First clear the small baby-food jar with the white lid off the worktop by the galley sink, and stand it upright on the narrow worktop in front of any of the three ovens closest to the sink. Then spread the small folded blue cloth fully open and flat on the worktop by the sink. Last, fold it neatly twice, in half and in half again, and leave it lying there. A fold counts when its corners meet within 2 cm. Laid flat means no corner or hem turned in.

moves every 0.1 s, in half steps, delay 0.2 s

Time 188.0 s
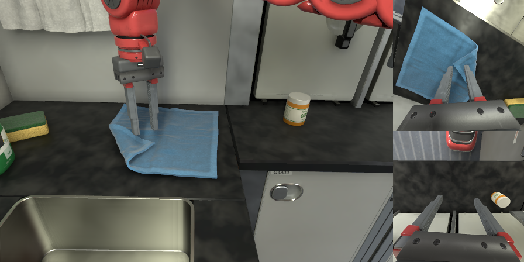C532 R613540380500600500400500509080e641478339 L477573361502600494415499447028e516497337

L503520495
hold
hold
L501498498
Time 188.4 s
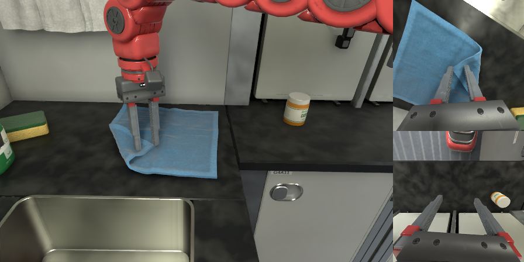C532 R613540380500600500400500509080e641478339 L477579361502600494415498447028e516500337

hold
hold
hold
L501498498
L500498500
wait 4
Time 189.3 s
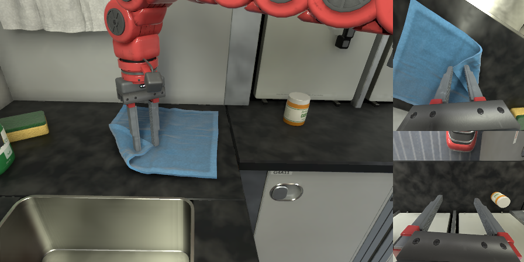C532 R613540380500600500400500509080e641478339 L476580361502600494415498447028e515500337

L503498497500500500496
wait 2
L501498498500500500496
hold
L501498498500500500496
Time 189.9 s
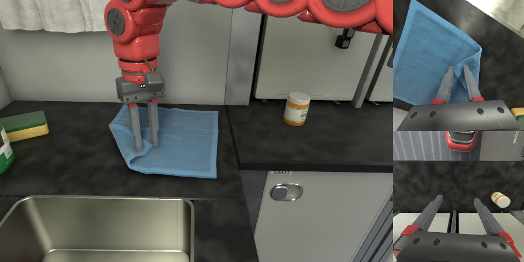C532 R613540380500600500400500509080e641478339 L477580361502600494415498447021e515500337

hold
L501498498500500500496
hold
L501498498500500500496
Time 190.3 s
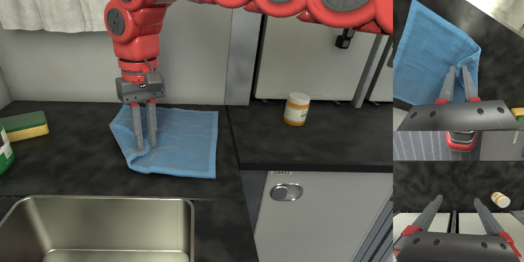C532 R613540380500600500400500509080e641478339 L477580361502600494415498447013e515500337

hold
L501498498500500500497
hold
L501500498500500500497
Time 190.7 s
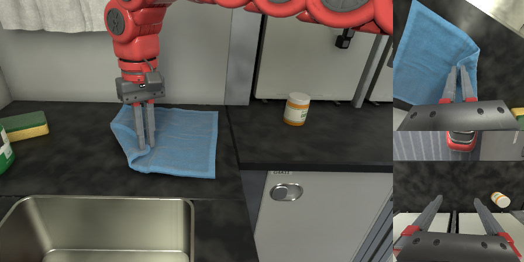C532 R613540380500600500400500509080e641478339 L477580361502600494415498447005e515500337

hold
hold
L503498497
hold
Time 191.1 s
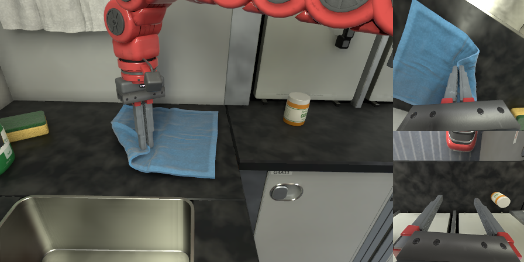C532 R613540380500600500400500509080e641478339 L477580361502600494415498447004e515500337

L503498497500500500505
hold
hold
L501498498500502500505
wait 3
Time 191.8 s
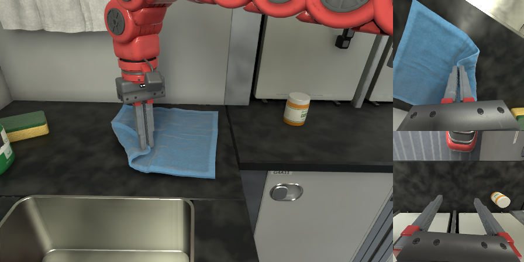C532 R613540380500600500400500509080e641478339 L477580361502600494415498448004e515500337

L496488493503500497500
L486476487507500494500
L466458474512498491500
L444448463517498487500
L424450450522498484500
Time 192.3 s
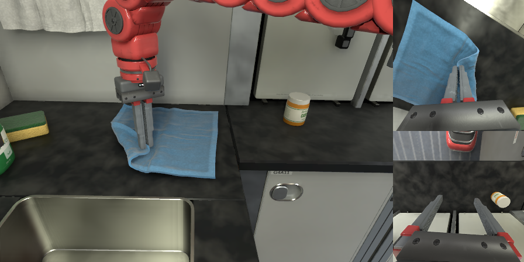C532 R614540380500600500400500509080e641478339 L476578360503600495415500448004e513498336

L412464443524500481500
L411488439524500481500
L416510442522498484500e381502427
L434524454519498487500e407528438
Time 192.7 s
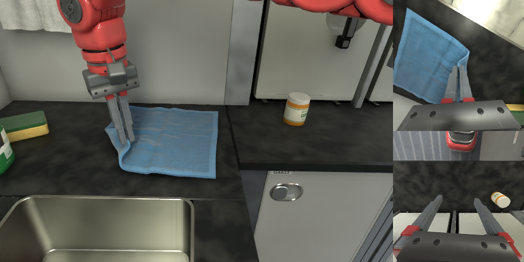C532 R613540380500600500400500509080e641478339 L465572354511599505415512448004e498493327

L454530467514498490500
L473522478
L491514488
hold
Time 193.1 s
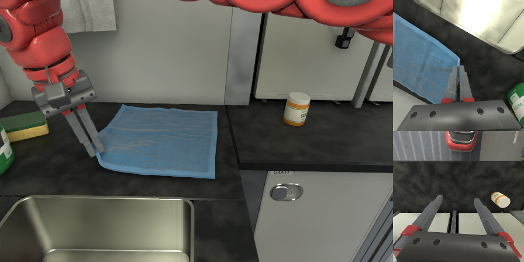C532 R613540380500600500400500509080e641478339 L454576347519597514417523449004e486496319

hold
hold
hold
hold
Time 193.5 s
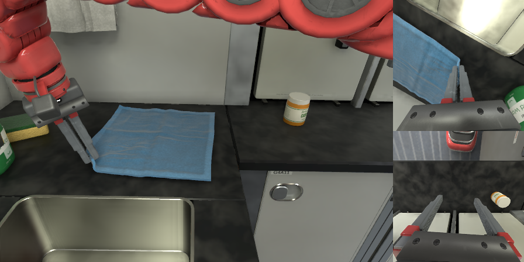C532 R613540380500600500400500509080e641478339 L453577347519597515417524449004e485497318

L503496497500500500524
hold
hold
hold
hold
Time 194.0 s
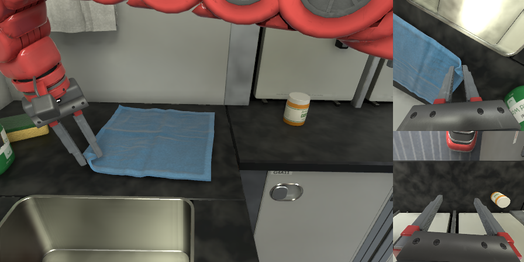C532 R613540380500600500400500509080e641478339 L453577347519597515417524449028e485497318

hold
L496492495499500502500
L487482489497502503500
L483458484493502506500
L486424485489504507500e504452514
L509408495486508508500e525442531
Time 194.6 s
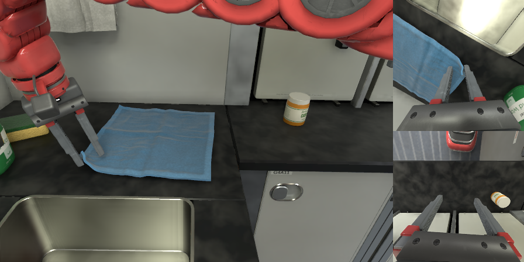C532 R613540380500600500400500509080e641478339 L452575346518597513417523449028e484497318

L546408517484518509500e553442552
Re501498502 L586430533481528505500e581454569
L616456545482536503500e603464575
L631472554482542503500
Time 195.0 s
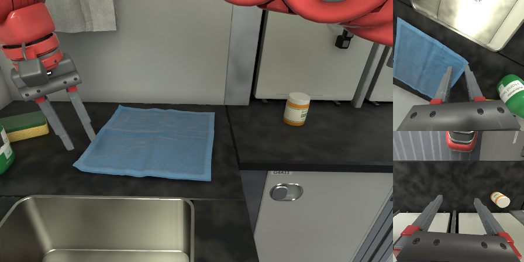C532 R613540380500600500400500509080e641478339 L455563347515599505413515453028e490489324

L635484553484542502500
L636488552484542502500
L636488552486542504500
Re501500502 L635488553486542504500e622496560
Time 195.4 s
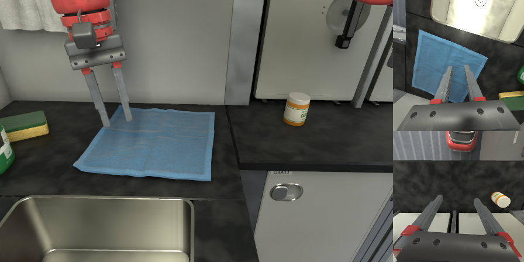C532 R613540380500600500400500509080e641478339 L474560355513599494405511471028e508487334

L635488554489542505500e624488553
Re495506505 L635488553491540505500e619488548
L632490551493540504500
L616488547495536504500
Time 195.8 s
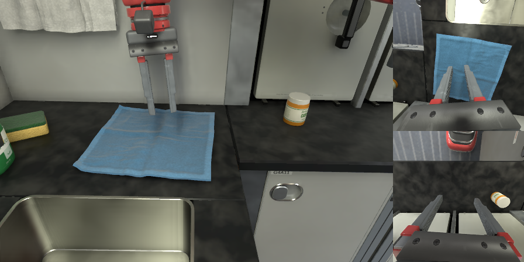C532 R613540380500600499400500509080e641478339 L493558363508599486401507491028e526486342

L592490535494528502500
L564494522496518501500
L536496511
hold
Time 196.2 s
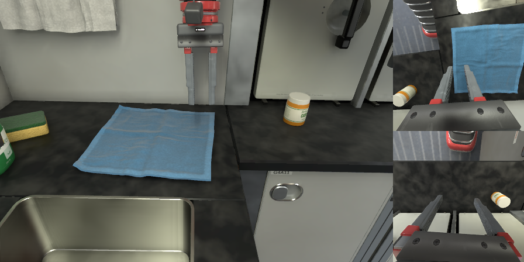C532 R614540380500600500400500509080e641479339 L508557369504598483400505506028e540487346

hold
hold
hold
L501514498499502504504
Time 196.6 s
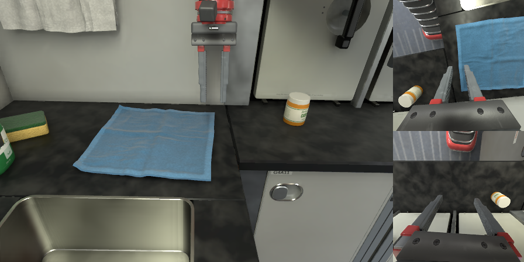C532 R614540380500600500400500509080e641479339 L511557370504598482401505509028e541487346

L499534496497502511500
L497570497493502519500
Re501498504 L495596495490500523500e529558515
Re501498504 L495604495491500521500e523556515
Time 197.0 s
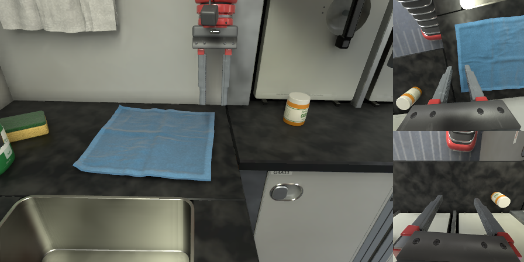C532 R614540380500600500400500509080e641479339 L511561370500598480400502510032e543490346

L496596495
L497576497500502508500
L499560496
L499538496
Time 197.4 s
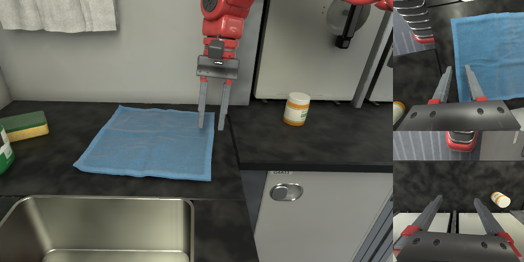C532 R614540380500600500400500509080e641478339 L510577370491597476401493510032e546498348

L501520498502500501500
hold
hold
hold
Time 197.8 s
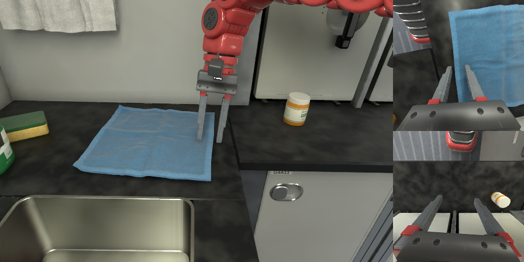C532 R614540380500600500400500509080e641478339 L510581370490597477401493510032e546500348

hold
L501502498500500500496
hold
hold
L499502498500500500496
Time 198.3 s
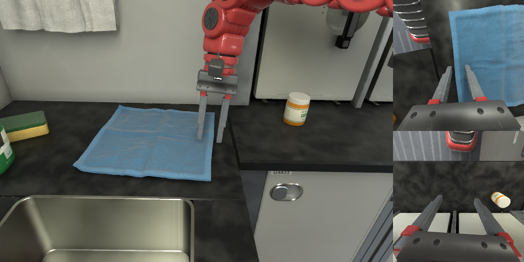C532 R614540380500600500400500509080e641478339 L510581370490597477401493510028e546500348

hold
L499502498500500500496
hold
L501502498500500500496
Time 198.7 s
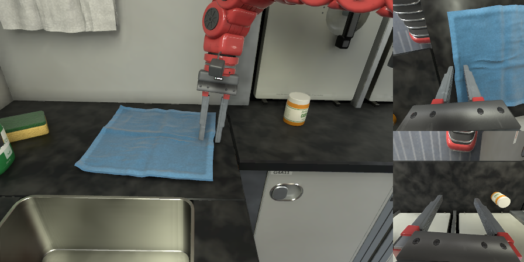C532 R614540380500600500400500509080e641478339 L510581370490597477401492510021e546500348

hold
L503502497500500500496
hold
L503502497499500498496
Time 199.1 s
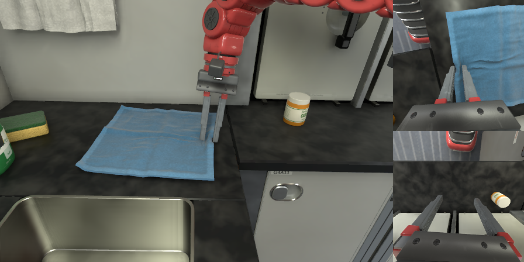C532 R614540380500600500400500509080e641478339 L509581370490597477401492510014e546500348

hold
L503502495499500498497
hold
hold
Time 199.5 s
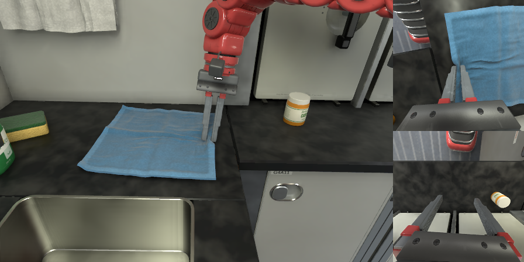C532 R614540380500600500400500509080e641478339 L509581370490597477401492510006e546500348

hold
L503502497499500498497
hold
hold
hold
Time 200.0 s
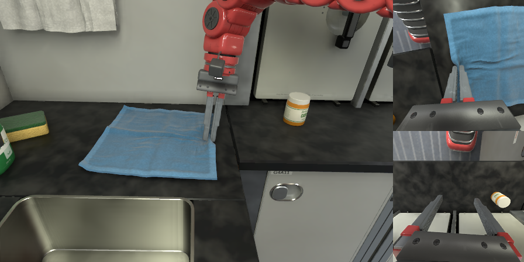C532 R614540380500600500400500509080e641478339 L510580370490597477401492510004e546500348

L495490497503500497500
L485472498505502495505
L465444499510502491500
L445418503513502488500
L420408503520500488500
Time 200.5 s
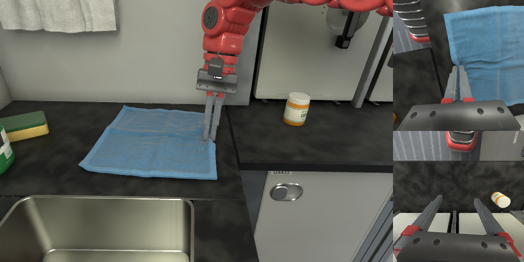C532 R614540380500600500400500509080e641478339 L508578370492597479401494510004e544498347

L400412504523500492500e411460485
L384428507524500496500e403472485
Re501494502 L372444510522500498500
L366466511521502502500
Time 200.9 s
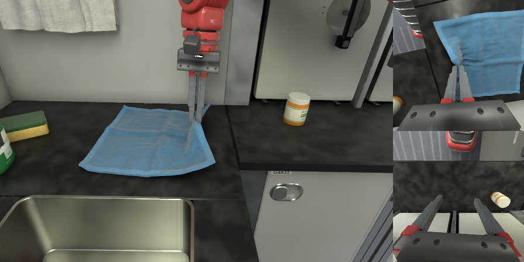C532 R614540380500600500400500509080e641478339 L495565371497599489401498510004e533491345

L360486511519500503500
Re501500504 L366508510516502506500e387508487
L377526511514500506500e395516487
L396548507512502507500
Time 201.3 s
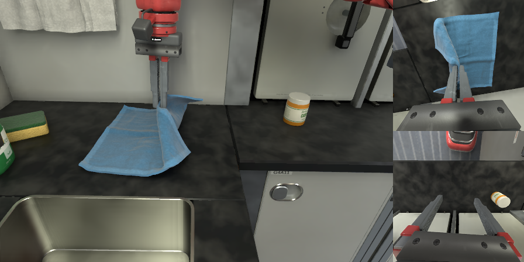C532 R614540380500600500400500509080e641478339 L475562374496600498401497510004e516489343

L418564504512500507500
L439564504
L459556503508500506500
L476538502
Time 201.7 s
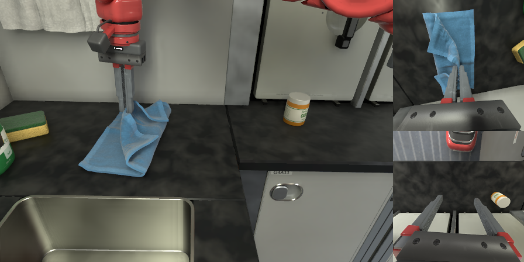C532 R613540380500600500400500509080e641479339 L461570375494600503401493511004e503493341

hold
L499508498
hold
hold
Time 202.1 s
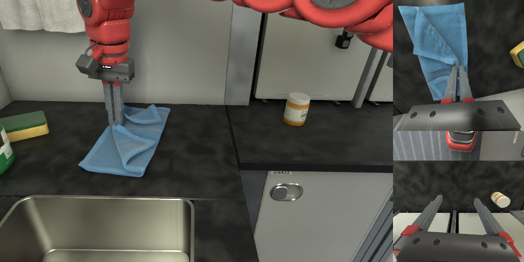C532 R613540380500600500400500509080e641479339 L457575376492600505401491510004e501496340

hold
hold
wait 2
L503494497
hold
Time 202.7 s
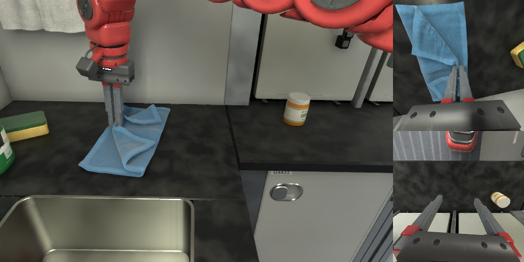C532 R613540380500600500400500509080e641479339 L457575376492599506401491510004e501497340

hold
L503496497500500500528
hold
hold
hold
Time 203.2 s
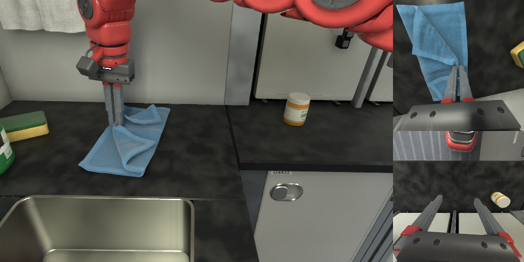C532 R613540380500600500400500509080e641479339 L458575376492600506401491510017e501496340

hold
L503496497
L503488497
L503470497
L509442495500498500500
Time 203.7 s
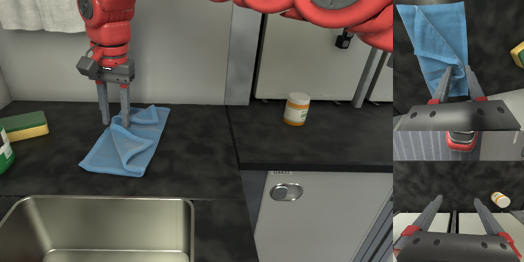C532 R613540380500600500400500509080e641479339 L458575376492600505401491510032e501496340

L519408493499492498500
L540398487496482495500
L566410482494468491500
L585436477491458488500
